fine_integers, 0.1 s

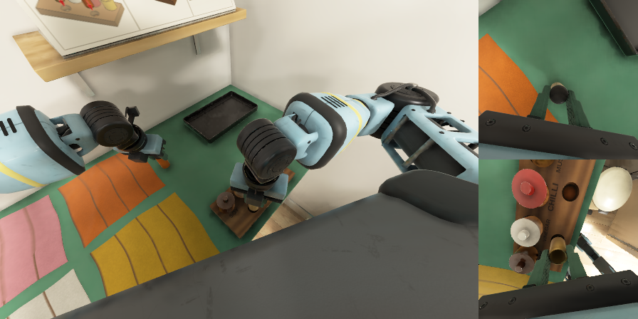R 331 -113 83, 0 0 -100, -58 -82 0, 29. L 581 126 59, 29 -12 -95, -37 -93 0, 29. Base. Head -19 54. Camera 196 -24 481, 55 -19 -81, -32 -95 0
33100,-11272,8270,29921,-9532,-76,2867,58115,12592,5932,29893,-5673,4822,2900,0,0,0,-3299,9478

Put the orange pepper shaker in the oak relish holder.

33096,-11275,7365,29939,-9518,-68,2282,58116,12582,5932,29885,-5670,4818,2315,-9,10,0,-3300,9478
